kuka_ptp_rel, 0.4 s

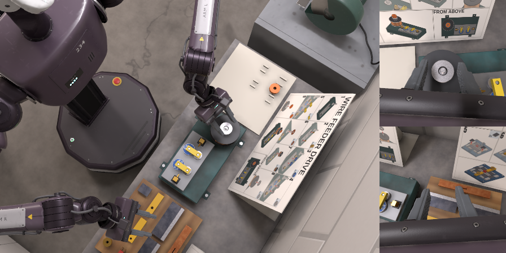R joints 66 80 -61 124 -52 -17 -74, 542 -249 219, 68 25 -69, 35 -94 0, 40. L joints 98 50 -107 117 -52 -35 -41, 559 141 143, 66 -11 -75, -16 -99 0, 48. Torso joints 725. Base. Camera 633 -167 1401, -13 18 -97, 82 57 0

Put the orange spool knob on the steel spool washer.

R: PTP_REL {A1 0.01, A2 -0.06, A3 0.00, A4 -0.07, A5 -0.02, A6 0.00, A7 -0.02}
L: PTP_REL {A1 4.76, A2 2.02, A3 5.58, A4 -5.16, A5 -13.72, A6 11.94, A7 11.44}
L: GRIP(50.7)
